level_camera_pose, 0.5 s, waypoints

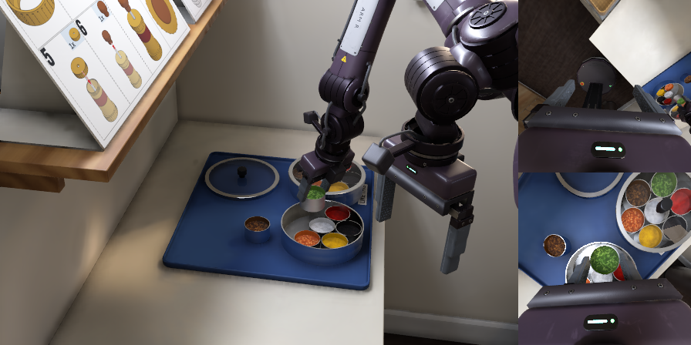R 126 805 1191, -19 94 28, 81 -1 58, 55. L 201 512 657, 0 100 0, -52 0 86, 110. Base. Camera 908, 0 54 84, 100 -1 0
R532701548481594528581499558055 L550628414500600500448500586110 B500500500

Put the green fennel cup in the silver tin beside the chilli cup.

R531707549481594528581499558045
